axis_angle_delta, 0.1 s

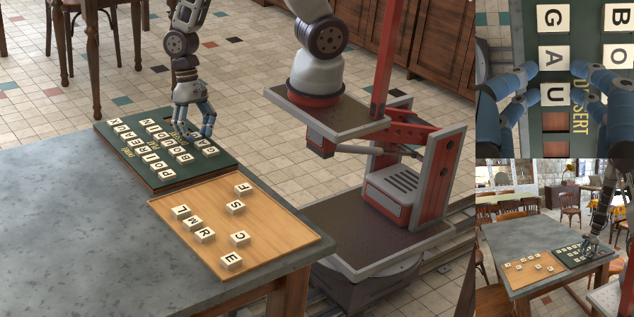R 677 -30 41, 1 35 -94, 100 0 1, 34, tips 18 -25 146, 18 25 146, -18 26 147, -18 -25 147. Base. Camera 1491 1342 936, -49 -70 -52, -83 55 4

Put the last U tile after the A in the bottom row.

position: 0.0 0.0 -0.1; gripper: 4.1; thumb: 0.0 -0.4 0.1; index: 0.0 0.4 0.1; middle: 0.0 0.1 -0.1; ring: 0.0 -0.1 0.0
base: 0.0 0.0 0.0
